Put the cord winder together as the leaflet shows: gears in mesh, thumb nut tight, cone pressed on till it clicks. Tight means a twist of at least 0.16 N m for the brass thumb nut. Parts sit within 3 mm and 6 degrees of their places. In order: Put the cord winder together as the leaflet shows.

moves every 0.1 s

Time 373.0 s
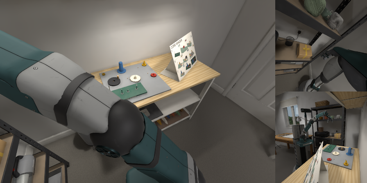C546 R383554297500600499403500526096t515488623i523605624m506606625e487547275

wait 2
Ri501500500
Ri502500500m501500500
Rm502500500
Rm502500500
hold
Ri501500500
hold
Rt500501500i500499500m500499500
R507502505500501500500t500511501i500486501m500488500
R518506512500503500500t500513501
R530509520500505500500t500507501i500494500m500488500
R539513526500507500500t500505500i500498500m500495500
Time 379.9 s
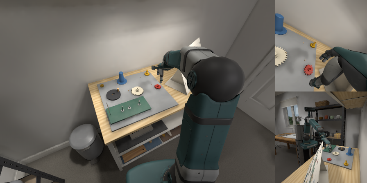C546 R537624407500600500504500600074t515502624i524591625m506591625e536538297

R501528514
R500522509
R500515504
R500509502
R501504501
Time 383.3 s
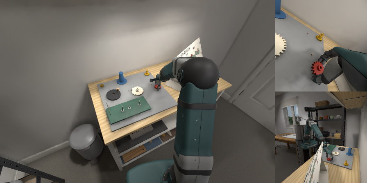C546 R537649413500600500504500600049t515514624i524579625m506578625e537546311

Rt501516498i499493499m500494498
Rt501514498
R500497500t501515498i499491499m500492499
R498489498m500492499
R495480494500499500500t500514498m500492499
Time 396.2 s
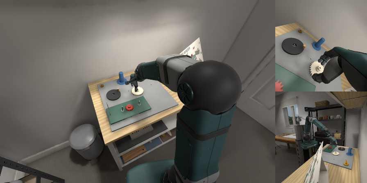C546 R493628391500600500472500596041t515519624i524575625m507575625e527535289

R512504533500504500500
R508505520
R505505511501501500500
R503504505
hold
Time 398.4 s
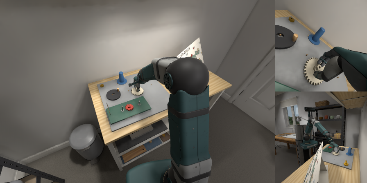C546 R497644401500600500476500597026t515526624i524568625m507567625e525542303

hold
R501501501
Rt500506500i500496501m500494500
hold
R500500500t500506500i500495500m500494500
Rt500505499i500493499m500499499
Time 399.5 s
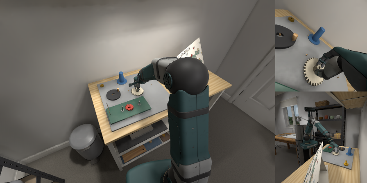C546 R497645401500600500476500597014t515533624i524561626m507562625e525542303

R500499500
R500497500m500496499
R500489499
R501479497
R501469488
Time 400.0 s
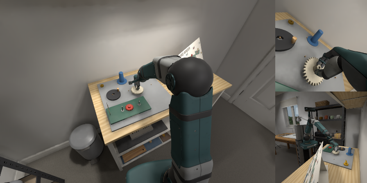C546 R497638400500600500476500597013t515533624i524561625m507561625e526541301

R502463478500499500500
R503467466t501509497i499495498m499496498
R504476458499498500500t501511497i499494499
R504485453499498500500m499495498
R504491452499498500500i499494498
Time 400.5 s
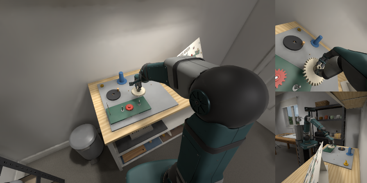C546 R499626382500600501474499597012t515534624i524561626m506561625e531533279

R503496459499498500500i499493498
R502499469
R501502480499499500500
R501502488
R500502495
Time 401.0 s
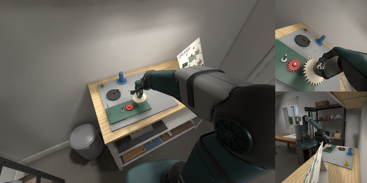C546 R500625367500600500472500596012t515534624i524561626m506560625e534531266

R500502498
hold
R500501500
hold
hold
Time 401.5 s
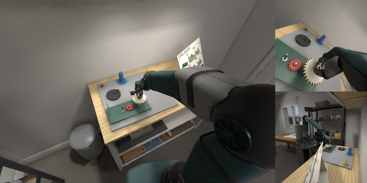C546 R500626367500600500472500596012t515534624i524561626m506560625e534531266

hold
R500504501501499500500
R499508501
R499508501501499500500
R500505501
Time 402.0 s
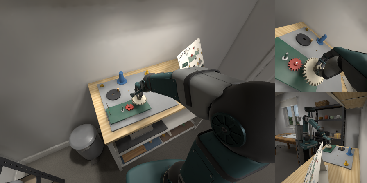C546 R500629367500600501471499596012t515534624i524561626m506560625e534531268

R501504500
R500505500
R500506500
R500506500
R500506500
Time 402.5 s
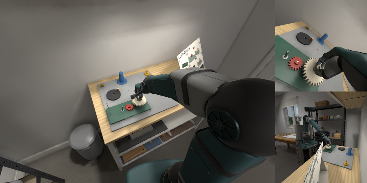C546 R500632367500600501471499596012t515534624i524561626m506560625e533531269

R500505500
R501503499
R501502498
R501502500
R502502502500501500500
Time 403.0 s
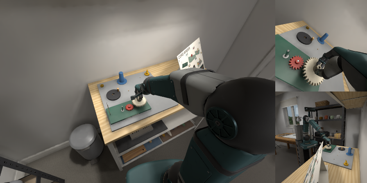C546 R500633368500600502471499596012t515534624i524561626m506560625e533531270

R500502502
R498502501500500500500
R498502500500499500500
R498502498
R500503498
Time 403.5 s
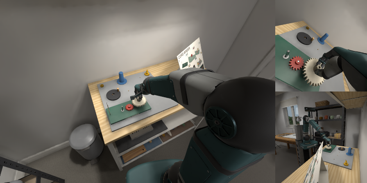C546 R499633367500600502471498596011t515534624i524561626m506560624e533531270

R502503499
R502504500
R500504501
R500504500
hold
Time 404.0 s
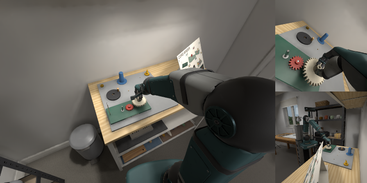C546 R499633368500600502471498596011t515534624i524561626m506560624e533531271

hold
hold
R500501500
R500499500
R501499499502501501500t501510497i498493497m501497499
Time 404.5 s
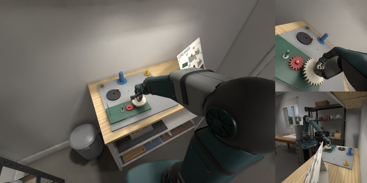C546 R500633367500600502471498596011t515534624i524561626m506560624e533531270

R501499499504502503500
R501500499
R500502500
R500502500501500500500
R501502499
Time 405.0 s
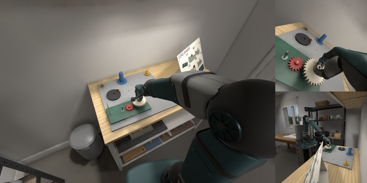C546 R500633367497600506473494596011t515534624i523561625m507560625e533531269

R502503500500501500500
R502503501
R500503502
R498503502
R497503500500499500500
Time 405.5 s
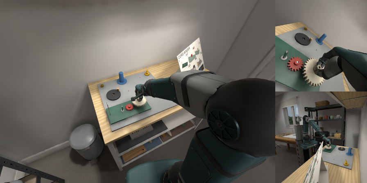C546 R500633368497600506473494596012t515534624i523561625m507559624e533531270

R498503499
R500504498
R501504499
R501505500
hold
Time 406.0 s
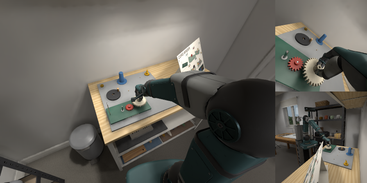C546 R500633368497600507473493596011t514534624i523561625m507560624e533531269

R500505500499500500500
hold
hold
R500502500
R501499500
R501499500500500500500
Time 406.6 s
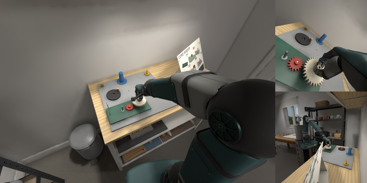C546 R500633367497600506473494596012t514534624i523561625m507560624e533531269

R501500500501500500500
hold
R500502500
R500502499
R501503498
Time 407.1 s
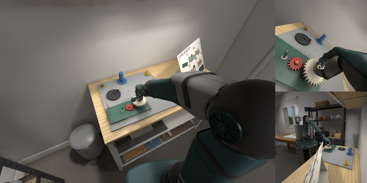C546 R500633368497600507473493596012t515534624i523561625m507560625e533531269

R502503499
R502503501
R500503502
R498503502
R498503500
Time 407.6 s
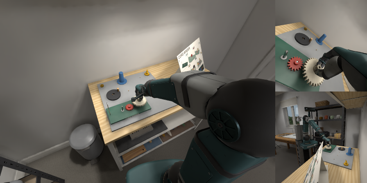C546 R500633368497600507473493596012t514534624i523561625m507560624e533531269

R498504499500499500500t503510497i500494498m499496498
R500504498
R502504499
R501505500
R500505501499500500500
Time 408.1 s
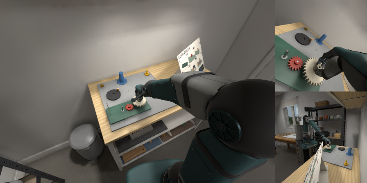C546 R500633368497600507472492596011t515534624i524561625m506559624e533531269

hold
R500505500
hold
hold
R500502500
R500499500
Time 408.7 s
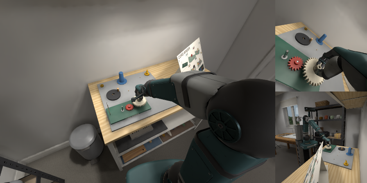C546 R500633368497600506472493596011t515534624i524561625m506559624e533531269

R500499501
hold
R500501501501499500500
hold
R500502499
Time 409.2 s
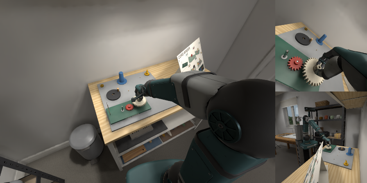C546 R500633368498600507472493596011t516534624i524561625m506559624e533531269

R501503499500500500500
R501503500
R501503502t501510497i498493498m500498499
R500503503
R499503502
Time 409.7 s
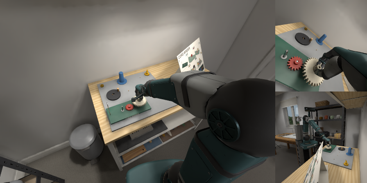C546 R500633368498600507472493596011t516533624i523561625m506559624e533531270

R498503501
R498504499
R500504499
hold
R501505500
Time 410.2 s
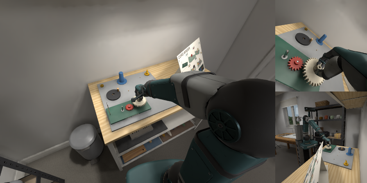C546 R500633368498600507472492596011t515534624i523561625m506559624e533531269

R501506501
hold
hold
R500502501
R500499500
R500499500499500500500
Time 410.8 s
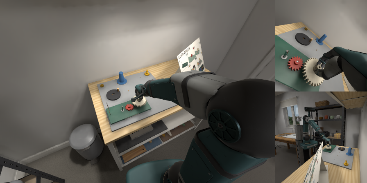C546 R500633368498600507472493596011t515534624i523561625m506559624e533531269

hold
R499501500
R500501499
R500502499
R501503498
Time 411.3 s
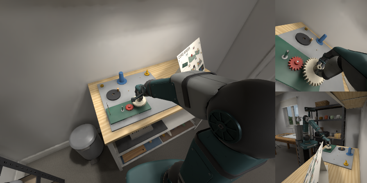C546 R500633367498600506472493596011t515534624i523561625m506559624e533531269

R501503499500501500500
R501503501
R500503502t500509498i499492498
R499503502
R498503500500499500500
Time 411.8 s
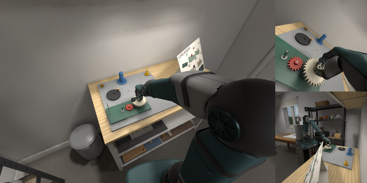C546 R500633368497600507472493596011t515533624i524560625m506559624e533531270

R498504498
R500504498
R501504499
R501505500
R501506500
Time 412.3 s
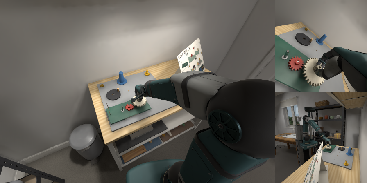C546 R499633367497600507472492596011t514534624i524560625m506559623e533531269

R500506500499500500500t502510497m501498500
R500506500
hold
hold
R500502500
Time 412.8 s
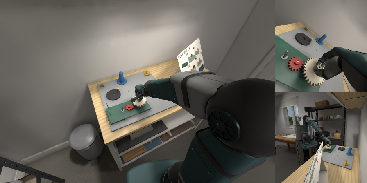C546 R500633368497600507472493596011t515534624i524560625m507559624e533531270

R500499499
R501499499500502501500
R502500500500503502500
R502500500500502502500
R500501500500501501500
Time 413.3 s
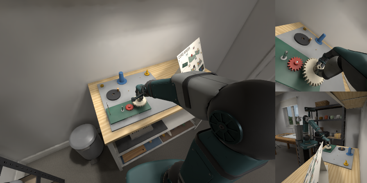C546 R500633367496600506475493597011t515534624i524560625m507560624e533531268

R500501499
R501502499
R502501500
R501500502
R500500503
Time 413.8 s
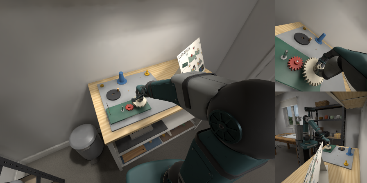C546 R500634367496600507475493597011t515534624i524560625m507560624e533531269

R498500502
R498500500
R498501498
R500501498t503510497
R502501499
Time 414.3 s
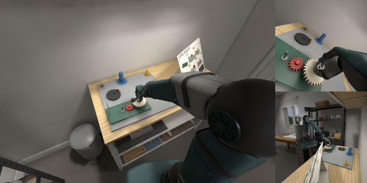C546 R500634367495600506475493597011t514534624i524560625m507560624e533531269

R501501500
R500501501
R500501501
hold
hold
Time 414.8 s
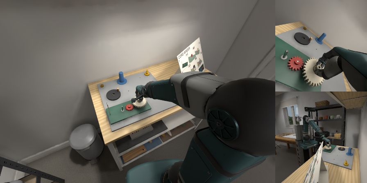C546 R500635367495600506475493597011t515534624i524561625m507560624e533531270

R500501500
R500503501500499499500
R499503501502494495500
R498502500503489492500
R498502499504486490500
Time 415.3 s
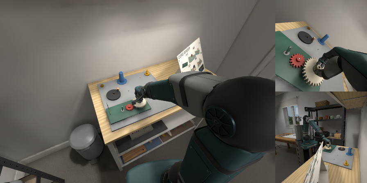C546 R500636367501600508467493594012t516533624i524560625m507559624e533531271

R499503500505485489500
R499503499506485489500
R499503499506486490500
R499503499507486490500
R499503498507487490500
